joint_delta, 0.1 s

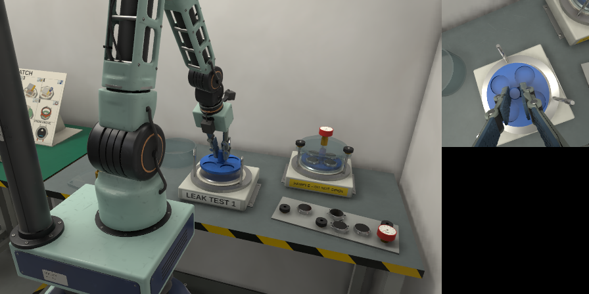R joints 5 9 -4 139 10 8 -12, 445 -60 984, 40 -5 -91, -12 -99 0, 20. Torso joints 394. Base. Camera -475 -323 1437, 87 25 -41, 29 -96 3

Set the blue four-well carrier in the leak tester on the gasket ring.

R522517520503514480483490 B500500500
